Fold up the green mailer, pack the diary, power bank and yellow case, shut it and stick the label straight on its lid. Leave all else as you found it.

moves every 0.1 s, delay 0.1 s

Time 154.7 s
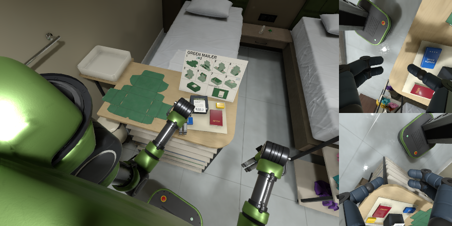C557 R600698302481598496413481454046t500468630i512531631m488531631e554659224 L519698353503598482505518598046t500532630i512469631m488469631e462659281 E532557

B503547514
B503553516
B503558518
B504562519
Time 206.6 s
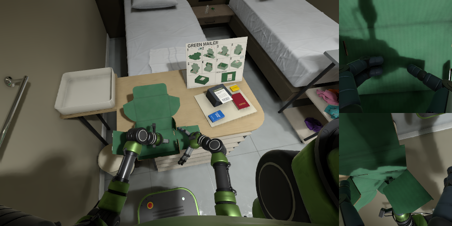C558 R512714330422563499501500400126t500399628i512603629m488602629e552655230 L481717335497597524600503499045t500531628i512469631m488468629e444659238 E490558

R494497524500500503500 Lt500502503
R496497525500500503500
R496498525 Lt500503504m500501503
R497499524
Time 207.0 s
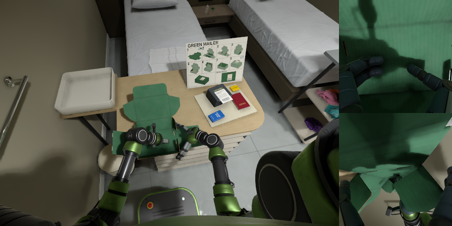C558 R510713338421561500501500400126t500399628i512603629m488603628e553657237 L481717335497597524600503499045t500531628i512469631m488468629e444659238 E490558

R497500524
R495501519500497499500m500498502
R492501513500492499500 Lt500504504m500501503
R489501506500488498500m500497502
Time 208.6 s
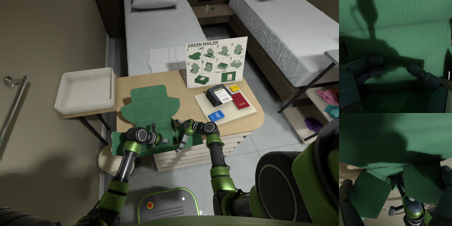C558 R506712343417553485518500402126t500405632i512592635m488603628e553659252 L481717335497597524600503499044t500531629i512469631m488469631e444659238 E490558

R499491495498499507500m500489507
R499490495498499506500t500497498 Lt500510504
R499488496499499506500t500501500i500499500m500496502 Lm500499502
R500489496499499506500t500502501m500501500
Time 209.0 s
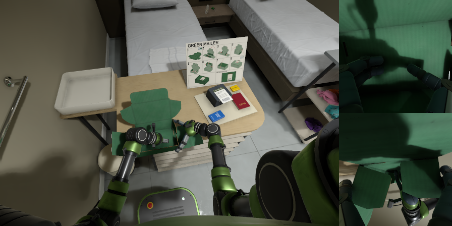C558 R506709342413546484519500402126t500401630i512593635m488595633e553659252 L481717335497597524600503499045t500531629i512469631m488470630e445659238 E490558

R500491497499499506500t500504503i500498501m500501500 Lm500498502
R500493497t500504503i500498501m500498501 Lt500510504
R500495498499499503500i500498501m500496502 Lm500497502
Ri500498501m500496502
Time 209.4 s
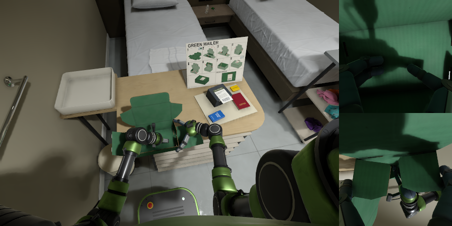C558 R506706341410541483519500402126t500403631i512591636m488595633e553659251 L481717335498597524600503499045t500531629i512469631m488470630e445659238 E490558

R499499499t500503502i500498501m500497502
Rt500504502i500498501 Lm500496503
Ri500498501 Lt500511504
Ri500498501m500497502
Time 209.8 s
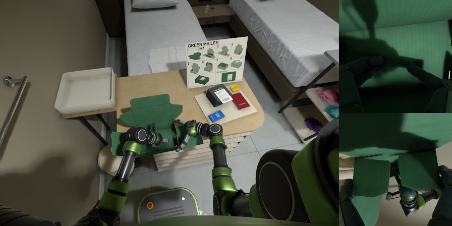C558 R506706341410540482519500402126t500406632i512589637m488594634e553659252 L481717335498597524600503499045t500531629i512469631m488470630e445659238 E490558

Rt500504503i500497502m500495503
Lm500495503
hold
Ri500497502 Lt500512504
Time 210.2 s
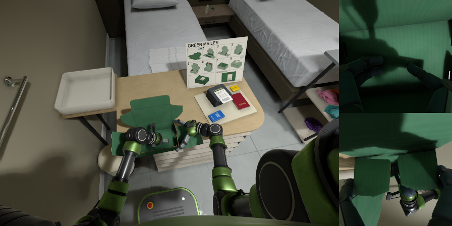C558 R506706341410540482519500402126t500407633i512587638m488592635e553659252 L481717335498597524600503499045t500531629i512469631m488470630e445659238 E490558

R499500499t500503502i500496502
Ri500495503 Lm500494503
hold
R499500499t500503502
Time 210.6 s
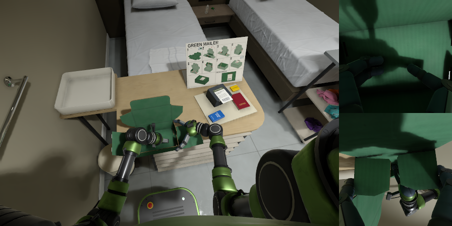C558 R506706341410540482519500402126t500407634i512586639m488591635e553659252 L481717335498597524600503499045t500531629i512469631m488470630e445659238 E490558

Ri500495503 Lt500513504m500493503
R499500499
hold
hold
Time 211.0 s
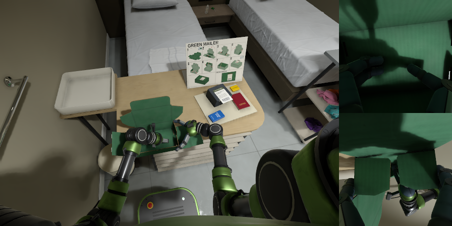C558 R507706341410540482519500402126t500408634i512585639m488591636e553659252 L481717335498597524600503499045t500531629i512469631m488470630e445659238 E490558

Lm500492503
R499500499
Lt500514505
Rt500503502 Lm500492503
Rt500504503i500495503
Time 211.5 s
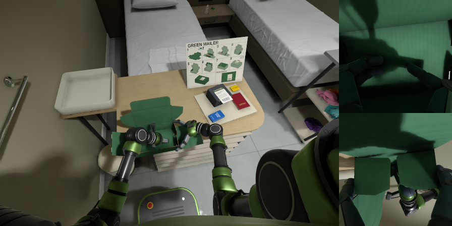C558 R507706341410540482519500402126t500408634i512585640m488590636e553659251 L481717335498597524600503499045t500531629i512469631m488469630e445659238 E490558

R499500499i500494503 Lm500492503
Rt500503502i500496502
hold
Rt500503502i500495502 Lt500515505
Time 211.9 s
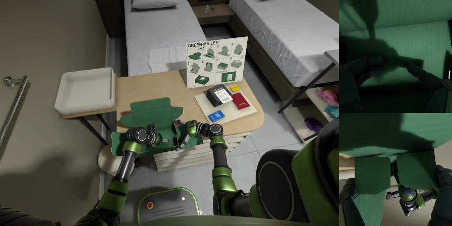C558 R507706341410540482519500402126t500409635i512584640m488590636e553659251 L481717335498597524600503499046t500532629i512469631m488468630e445659238 E490558

Lm500493504
R499500499
Rm500498501 Lm500494504
hold
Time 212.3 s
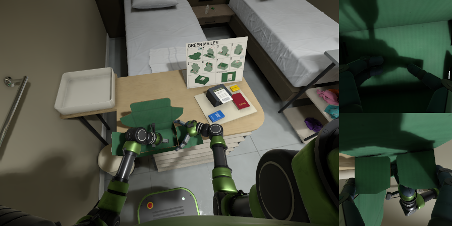C558 R507706341410540482519500402126t500409635i512583640m488590636e553659251 L481717335498597524600503499046t500532630i512469631m488468631e445659238 E490558

R499500499t500503502i500497502m500495503
Lm500494503
hold
Lt500515504
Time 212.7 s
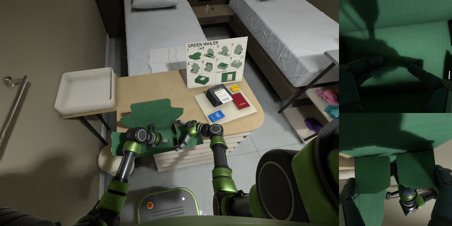C558 R507706341410540482519500402126t500409636i512583641m488587638e553659251 L481717335498597524600503499046t500532630i512469631m488468631e445659238 E490558

Rt500504502i500496502m500496502
Lm500495503
Ri500497502
Rm500497502 Lt500514504
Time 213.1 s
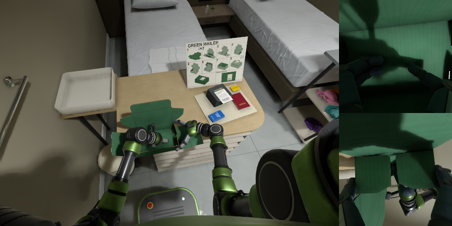C558 R507706341410540482519500402126t500411636i512583641m488586638e553659251 L481717335498597524600503499047t500533630i512469631m488468631e445659238 E490558

Ri500497502
L500510497
L500503498499498502500
L500491497t500513504
L500473496500498502500t500509503
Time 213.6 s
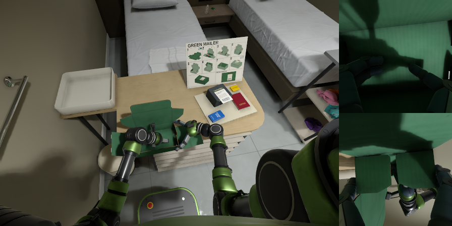C558 R507706341410540482519500402126t500411636i512583641m488586639e553659251 L481716334497597523600503501055t500540632i512469631m488465633e444659237 E490558

L500454496t500494498i500502499m500503498
Ri500496502m500497502 L500439495t500483495i500505499m500509497
Rt500503502i500495502m500496502 L493441494501499499500t500492498i500499500m500503498
Rt500504502m500496502 L476456496504498496500t500495499i500501500m500502499
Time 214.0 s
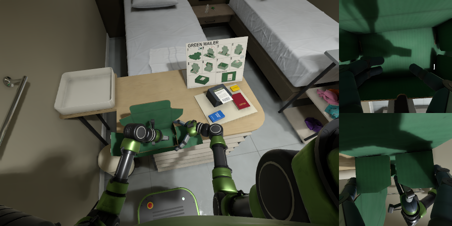C558 R507706340410540482520500402126t500412636i512581642m488584640e553659250 L481699333496597524600504501043t500531630i512472630m488470631e444659236 E490558

Rt500504503i500495502m500495502 L457473500506497493500t500501500i500497501
Rt500505503i500495502m500495503 L443487502509497492500
Ri500494502m500495503 L436493503510497491500
Ri500495502m500496502 L433495503511497491500
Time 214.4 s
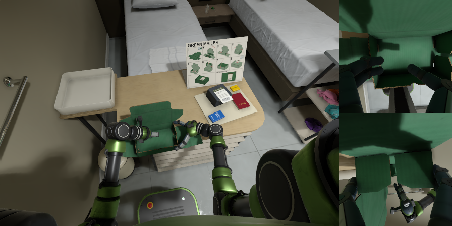C558 R507706340410540482520500402126t500413638i512579643m488581641e553659250 L465692334504595532600494505046t500532630i512469631m488469631e444659230 E490558

Rt500503502i500497502m500499501 L432496503511497490500
R500501499t500501501i500500501m500501500 L432496504511496490500
Ri500501500m500503499 L433498502509497491500
L433499498506497493500
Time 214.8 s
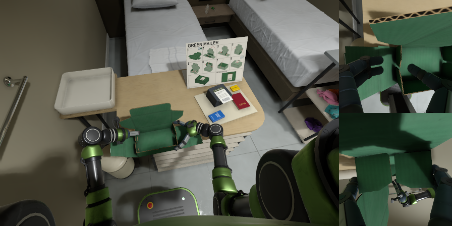C558 R507706340410540482520500402126t500413638i512580643m488583641e553659251 L442690335514589544598481507046t500532630i512469631m488469631e447658230 E490558

L434501493502499495500
L434503489499499497500
Rt500501501i500501500 L436509487497500498500
L441521487
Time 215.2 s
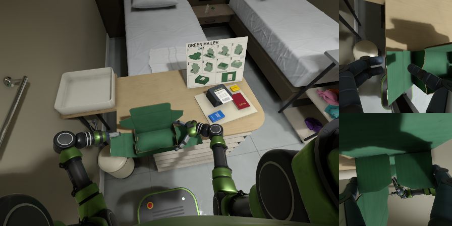C558 R507706340410541482520500402126t500413638i512581643m488584640e553659250 L420691333518587545597476507046t500532630i512469631m488469631e444659237 E490558

L452527489
L470521493498500501500
L486510496
hold
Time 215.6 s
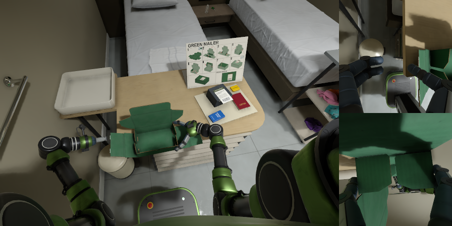C558 R507706340410541482520500402126t500412638i512582642m488584640e553659250 L408698330519588544597476508046t500532630i512469631m488469631e440658241 E490558

hold
hold
hold
hold
Rm500501500
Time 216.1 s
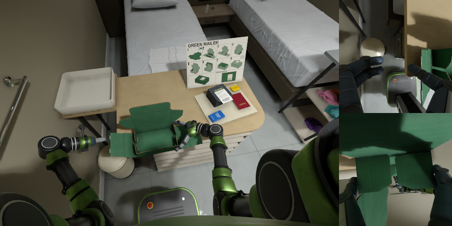C558 R507706340410541482520500402126t500412638i512582642m488585640e553659250 L408699330518588543597476508046t500532630i512469631m488469631e440658242 E490558

L501500499
hold
Rm500498501
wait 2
L501512499
L502523500
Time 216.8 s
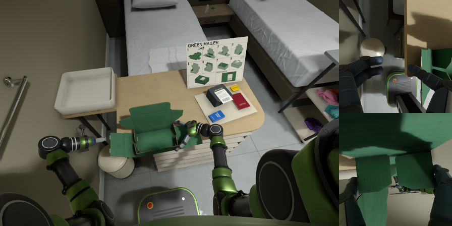C558 R507706340410541482520500402126t500412638i512582642m488585640e553659250 L408699330518588543597477508046t500532630i512469631m488469631e440658241 E490558

L508522500
L514511502
L520495502
L521484503
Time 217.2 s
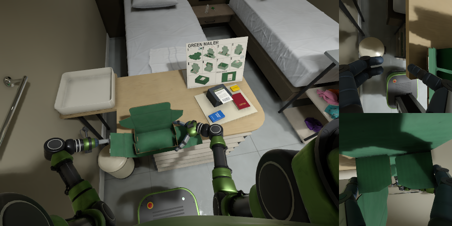C558 R507706340410541482520500402126t500412638i512582642m488586640e553659250 L411705330518588543597476508046t500532630i512469631m488469631e441659240 E490558

L524479503
L526479504
L528480505t500503501
L529482505
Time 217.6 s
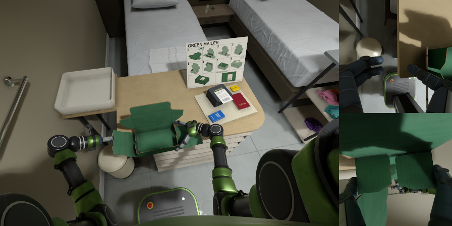C558 R507706340410541482520500402126t500412638i512582642m488586640e553659251 L418698332519588543597476508044t500530629i512469631m488469631e443659238 E490558

L530485506501500501500
L530485506502499501500t500502501
L531487506
L531488506502500501500
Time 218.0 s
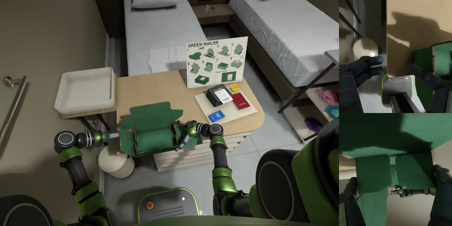C558 R507706340410540482520500402126t500412638i512582642m488586640e553659250 L427693334518588544597476508047t500533630i512469631m488469631e445659235 E490558

L531490506503500501500
L532492506504500502500
L532494506504499502500
L533496506504499503500
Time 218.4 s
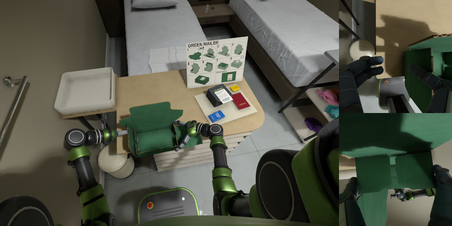C558 R507706340410540482520500402126t500412638i512582642m488586640e553659250 L438689336516587547597478508047t500533630i512469631m488469631e447659231 E490558

L532500507504498503500
L532503507505498504500t500499500
L531509506506498504500t500499499
L529513506507498505500
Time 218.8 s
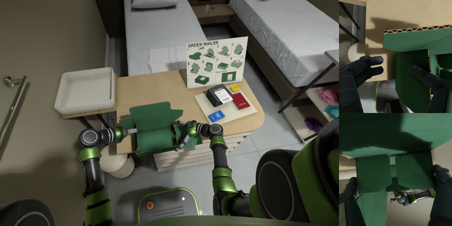C558 R507706340410540482520500402126t500412638i512582642m488586640e553659250 L449690339511585551598482509046t500533630i512469631m488469631e447658226 E490558

L524520505507497507500
L519525504506495510500
L511530501504493512500t500503501
L506530499502492512500t500503501
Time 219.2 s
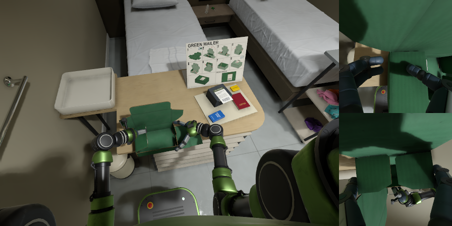C558 R507706340410540482519500402126t500412638i512582642m488586640e553659251 L456696341502582557599490512044t500530628i512469631m488469631e446657221 E490558

L502522498501494509500
hold
Lt500502502
hold
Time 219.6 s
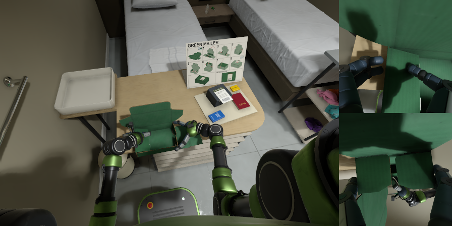C558 R507706340410540482519500402126t500412638i512582642m488586640e553659251 L457703341490581558598499518046t500533629i512469631m488469631e444657219 E490558

hold
hold
L499508499t500499500i500502500m500502500
L499516499500500501500t500495500i500505500m500505500
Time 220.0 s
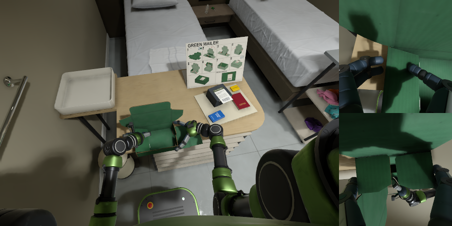C558 R507706340410540482519500402126t500412638i512582642m488586640e553659251 L457703341490581558598499518047t500534630i512469631m488469631e444657219 E490558

L500521500t500495499
L500521500t500501500i500505500m500505500
L500520499t500499499i500500499m500500499
L498518499t500497499i500501499m500501499
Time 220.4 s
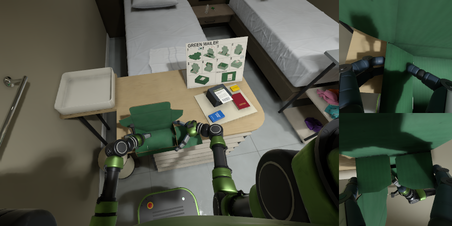C558 R507706340410540482519500402126t500412638i512582642m488586640e553659251 L457710341489581558598500519040t500531630i512474631m488474631e444657220 E490558

L498516498t500494498
L498513499m500502500
L499509499i500502500m500502500
Lt500497500i500502500m500502500
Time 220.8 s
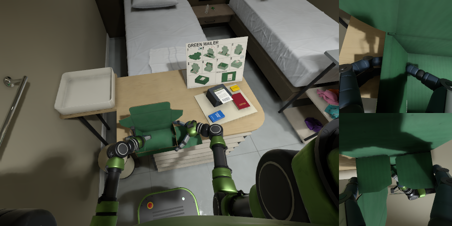C558 R507706340410540482520500402126t500412638i512582642m488586640e553659251 L456715341489581558598500518035t500527628i512474630m488474630e444657220 E490558

Lt500497500i500503500m500503500
hold
Lm500503499
Lm500502499
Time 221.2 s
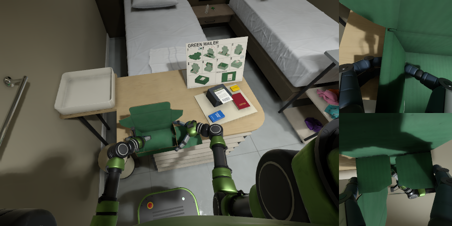C558 R507706340410540482520500402126t500412638i512582642m488586640e553659251 L456716341489581558598500518032t500525628i512476630m488476630e444657220 E490558

Lt500498499i500503499m500503499
L499499499t500494498i500505498m500505498
Lm500506498
L498498499t500493498i500506498m500506498
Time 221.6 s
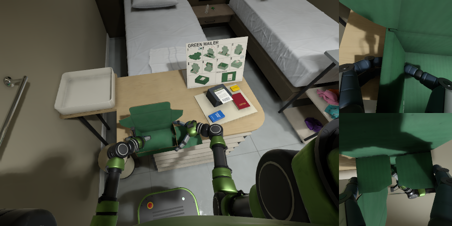C558 R507706340410540482520500402126t500412638i512582642m488586640e553659251 L456716341489581558598500518028t500522627i512478629m488478630e444657220 E490558

L498497499t500494498i500506498m500507498
L497495499t500494498i500507498m500507498
L497495498t500494498i500507498m500508498
L497495498t500493498i500508498
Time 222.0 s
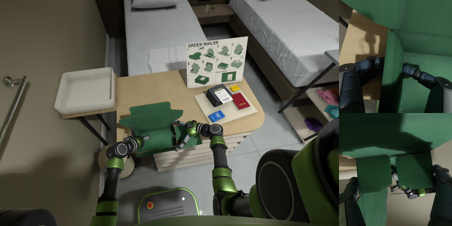C558 R507706340410540482520500402126t500413638i512582642m488586640e553659250 L455715341489581558598500519023t500520627i512480629m488480630e445657220 E490558

Ri500499500m500499500 L497495498t500493497m500508497
Rt500501500i500500499 L497495498t500491496i500508497m500509497
L497496498i500509497
L497496499t500490495m500510496
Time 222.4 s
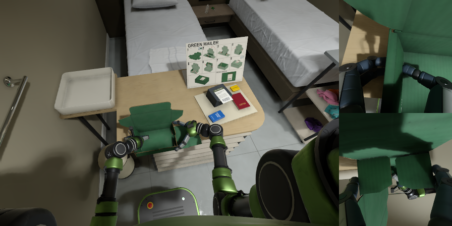C558 R507706340410540482520500402126t500414638i512582642m488585640e553659250 L454713341489581558598500519022t500520628i512481630m488481630e445657220 E490558

R500499499 L498497499t500489495i500509497
hold
Lt500488494i500510496m500510495
hold
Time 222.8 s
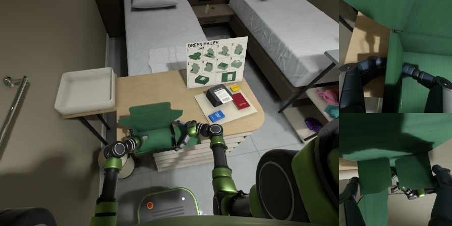C558 R507706340410540482520500402126t500414638i512582641m488585640e553659250 L453713341489581558598500519020t500519628i512482630m488481630e445657219 E490558

L500499499
hold
hold
hold
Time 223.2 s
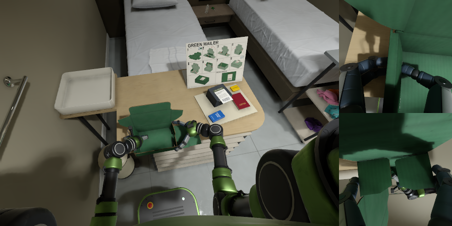C558 R507706340410540482520500402126t500413638i512582641m488586639e553659250 L453713341489581557598500519018t500517627i512482630m488482630e445657220 E490558

L503502499t500491495m500509496
L506506500t500494498i500506498m500507498
L507508500t500496499i500505499m500506498
Rt500501501i500500501 L505508500t500497499i500504499m500504498
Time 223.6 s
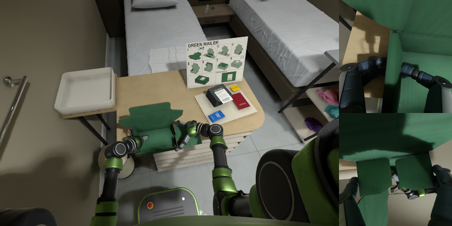C558 R507706340410540482520500402126t500413638i512582641m488587639e553659250 L454714341489581557598500519018t500518628i512482630m488482631e445657220 E490558

Rt500502501i500499501m500497502 Lt500498499
Rt500503502i500497502m500496503 L502503499i500504498
Rt500502501i500497501m500496502
Rt500501501i500498501m500497502 Lm500504498
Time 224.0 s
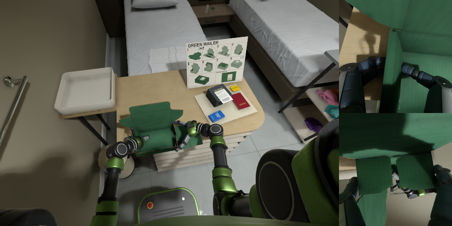C558 R507706340410540482520499402126t500414638i512583641m488587639e553659251 L455715341489581557598500519019t500518628i512482631m488482631e445657221 E490558

Lt500499500i500504498
Li500503499
Rt500501500 Lt500495498i500507497m500507497
L502500499t500489494i500512494m500512494
Ri500499500 L501499499t500484490i500516492m500516492
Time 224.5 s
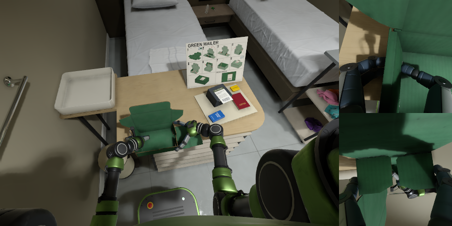C558 R507706340410540482520499402126t500413638i512583641m488587639e553659251 L455716341489581557598500519018t500517628i512482630m488482631e445657221 E490558

L500498498
L499496498t500485491i500516492m500517492
L498495498t500487492
Ri500498502 L498495498
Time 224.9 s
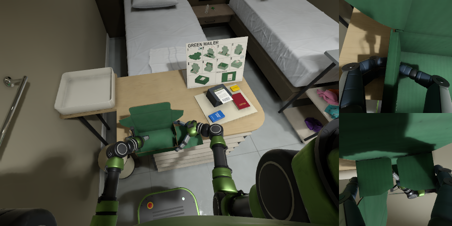C558 R507706340410540482520499402126t500414638i512584640m488588638e553659251 L455715341489581557598500519009t500512626i512486629m488486630e445657220 E490558

Rt500501501i500497502m500495502 L498495498t500488493i500515493m500515492
Ri500496502m500494503 L498495497t500488493m500514492
Ri500497501m500495503 L498495498t500490494i500513494m500513492
Ri500499501 L498495498t500489494m500513492
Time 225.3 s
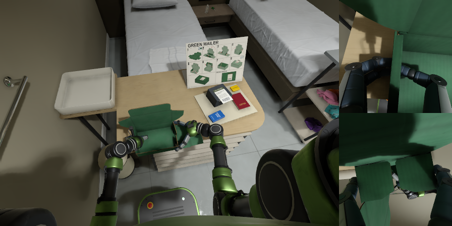C558 R507706340410540482520500402126t500413638i512582642m488586639e553659251 L454714341489581557598500519004t500510625i512489628m488489629e445657220 E490558

Rt500501501m500497502
L499497498m500513492
Ri500499500
Rm500497501
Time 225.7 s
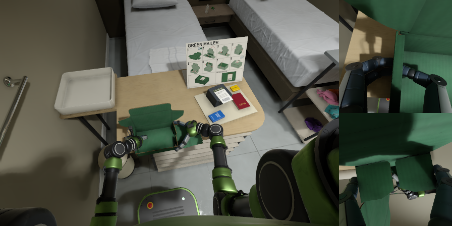C558 R507706340410540482520500402126t500413638i512582642m488587639e553659251 L453713341489581558598500519004t500510626i512489629m488489630e445657219 E490558

Lt500491495i500510495m500511493
Rm500498501 Lt500493497i500509496m500509494
hold
hold
L500503499t500494497i500507496m500508495
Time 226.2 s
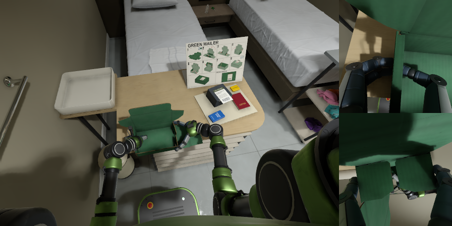C558 R507706340410540482520500402126t500413638i512582641m488587639e553659250 L453713341489581558598500519004t500511627i512489629m488489630e445657219 E490558

L500508499t500497499i500505498m500506497
L500510499t500499500i500504498m500505497
L500510499t500500501i500503499m500504498
L500510499m500503498
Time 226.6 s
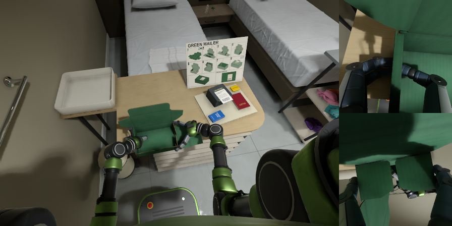C558 R507706340410540482520500402126t500413638i512582641m488586639e553659251 L453715341489581558598500518005t500512627i512489629m488490630e445657220 E490558

L500512499i500502499
L500514498
L500515498t500498499m500501500
Li500501500
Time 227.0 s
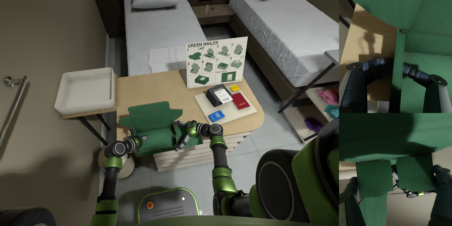C558 R507706340410540482519499402126t500413638i512582641m488586639e553659251 L453716341490582556598500519005t500513628i512490629m488490629e445658222 E490558

hold
Lt500499499
Lm500501500
hold
